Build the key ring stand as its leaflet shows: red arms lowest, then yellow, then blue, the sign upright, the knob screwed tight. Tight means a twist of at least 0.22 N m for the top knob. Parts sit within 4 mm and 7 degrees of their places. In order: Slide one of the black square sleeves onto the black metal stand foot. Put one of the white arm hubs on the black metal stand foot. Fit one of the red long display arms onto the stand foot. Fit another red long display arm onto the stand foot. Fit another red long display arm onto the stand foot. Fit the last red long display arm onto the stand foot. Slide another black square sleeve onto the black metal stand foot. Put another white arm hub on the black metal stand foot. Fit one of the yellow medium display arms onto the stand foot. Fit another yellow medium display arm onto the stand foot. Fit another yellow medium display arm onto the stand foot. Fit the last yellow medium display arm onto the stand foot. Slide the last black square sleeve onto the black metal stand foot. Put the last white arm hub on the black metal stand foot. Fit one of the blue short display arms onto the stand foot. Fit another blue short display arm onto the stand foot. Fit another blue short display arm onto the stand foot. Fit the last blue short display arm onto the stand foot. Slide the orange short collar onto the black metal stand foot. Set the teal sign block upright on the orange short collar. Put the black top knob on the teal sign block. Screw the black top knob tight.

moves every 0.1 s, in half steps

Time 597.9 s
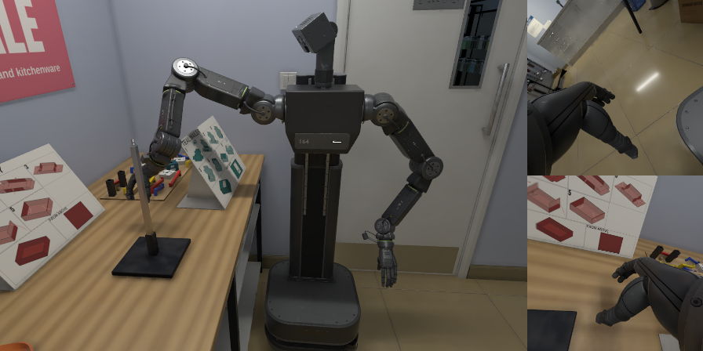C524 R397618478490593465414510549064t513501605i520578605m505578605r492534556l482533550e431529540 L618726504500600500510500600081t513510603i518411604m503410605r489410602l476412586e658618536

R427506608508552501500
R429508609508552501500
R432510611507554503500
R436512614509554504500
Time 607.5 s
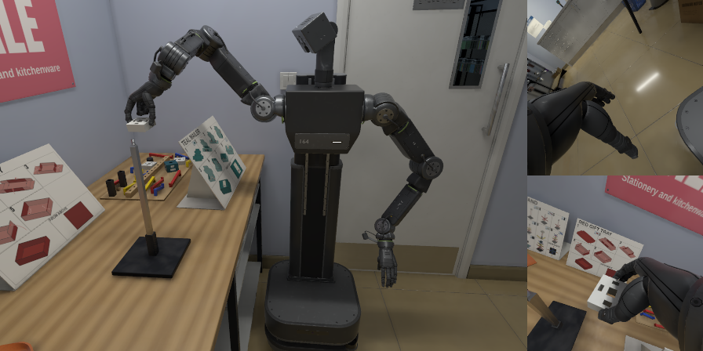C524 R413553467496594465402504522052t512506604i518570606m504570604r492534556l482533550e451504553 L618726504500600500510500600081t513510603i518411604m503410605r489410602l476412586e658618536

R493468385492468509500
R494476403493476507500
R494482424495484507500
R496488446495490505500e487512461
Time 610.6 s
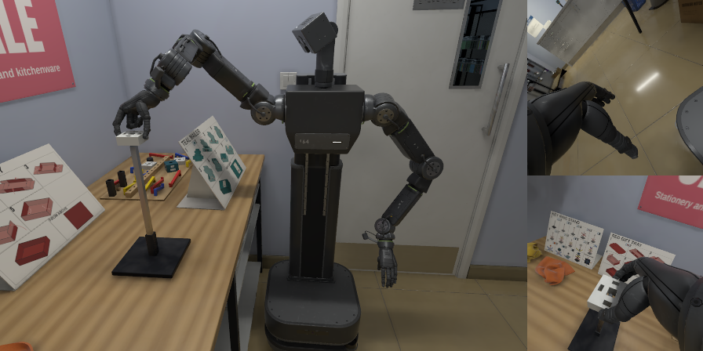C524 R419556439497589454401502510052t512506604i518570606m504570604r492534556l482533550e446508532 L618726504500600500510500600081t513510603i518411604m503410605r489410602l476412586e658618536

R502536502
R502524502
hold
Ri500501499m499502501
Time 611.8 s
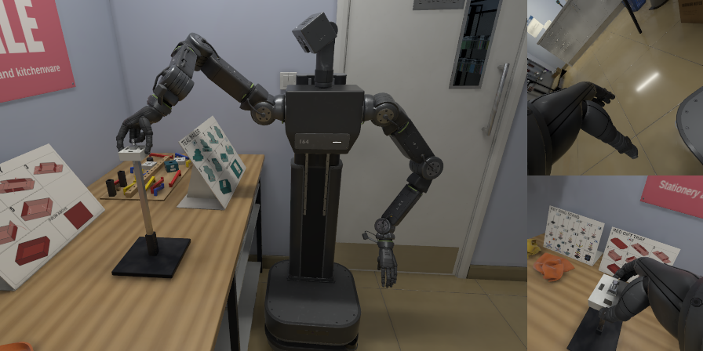C524 R419567438497588453400502510052t512508604i518573606m503572606r492534556l482533550e444511531 L618726504500600500510500600081t513510603i518411604m503410605r489410602l476412586e658618536

R502598502i500495500
R502606502i500494500
R502612502i500493500e484530466
R501614504i499492500e485532463
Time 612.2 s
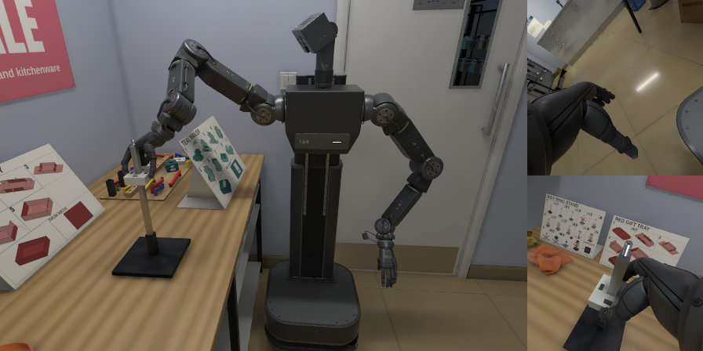C524 R419584438497588453401502510052t512507604i518572606m503572606r492534556l482533550e441515527 L618726504500600500510500600081t513510603i518411604m503410605r489410602l476412586e658618536

R503614505
R504612503
R504610503
R504608503
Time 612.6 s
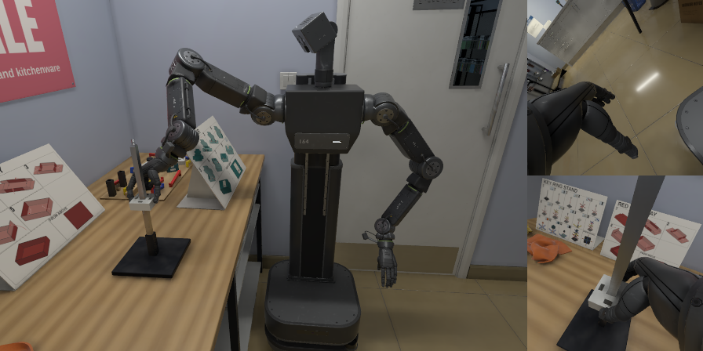C524 R419602438497588453400502510052t512507604i517572606m503572606r492534556l482533550e439522520 L618726504500600500510500600081t513510603i518411604m503410605r489410602l476412586e658618536

R503600505
R503590505e478562476
R503576505e474568489
R502562502e474564495
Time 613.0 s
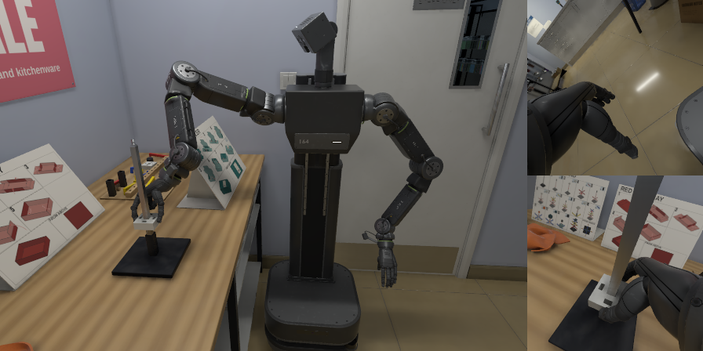C524 R419617439497588453400502510052t512507604i517572606m503572606r492534556l482533550e435531516 L618726504500600500510500600081t513510603i518411604m503410605r489410602l476412586e658618536

R502548502e483550495
R502536502
R504522503
hold
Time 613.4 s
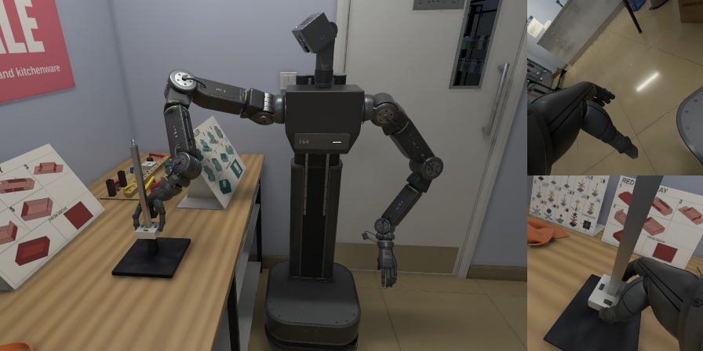C524 R419623438497588453400502510052t512507604i517572606m503572606r492534556l482533550e433538515 L618726504500600500510500600081t513510603i518411604m503410605r489410602l476412586e658618536

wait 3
Rt500504500i500499500m500498500
Rt499500500i500500501m499500500
Rt500499500i500501500m500501500
Rt500498500i500501500m500501500
Rt500497500i500501500m500502500
Rt500497500i500502500m500503500
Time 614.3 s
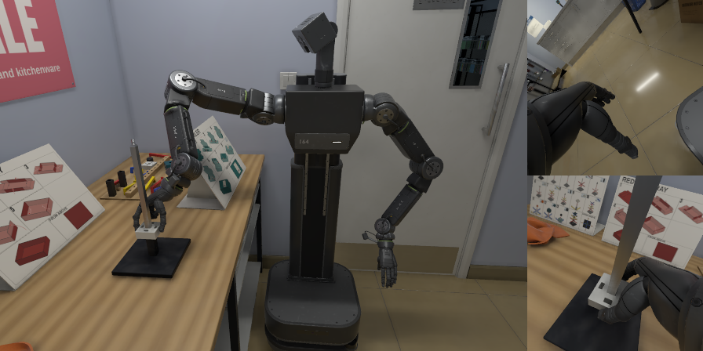C524 R419623439497588453400502510057t512505604i518575606m503575606r492534556l482533550e433538515 L618726504500600500510500600081t513510603i518411604m503410605r489410602l476412586e658618536

Rt500494500i501505500m501505500
Rm502504500
R500498502i502502500
hold
hold
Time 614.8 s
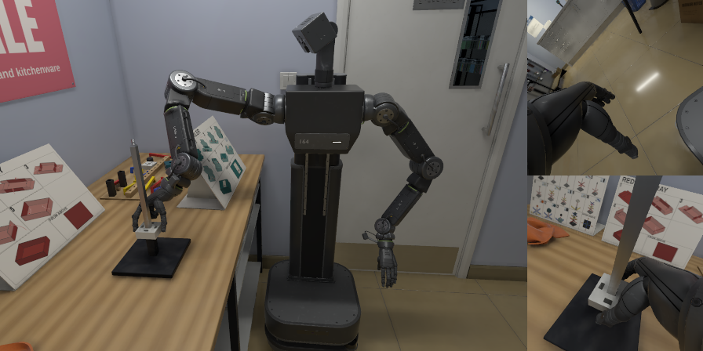C524 R419623439497588453400502510066t512500604i520578606m505579606r492534556l482533550e433538515 L618726504500600500510500600081t513510603i518411604m503410605r489410602l476412586e658618536

Ri500500499
Rm501500499
hold
R500486508
R501468518
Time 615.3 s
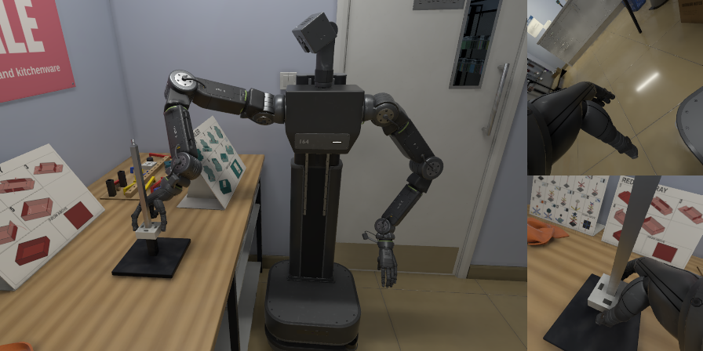C524 R419622439497588453400502510066t512500604i519578605m505579605r492534556l482533550e433538515 L618726504500600500510500600081t513510603i518411604m503410605r489410602l476412586e658618536

R503454525
R505450527
R504458523
R501474514
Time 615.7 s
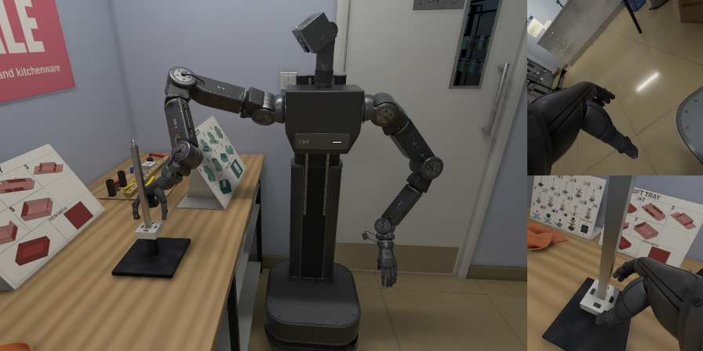C524 R419615443497588453400502510066t512500604i519578605m505579605r492534556l482533550e431536522 L618726504500600500510500600081t513510603i518411604m503410605r489410602l476412586e658618536

hold
R501494504
hold
hold
hold
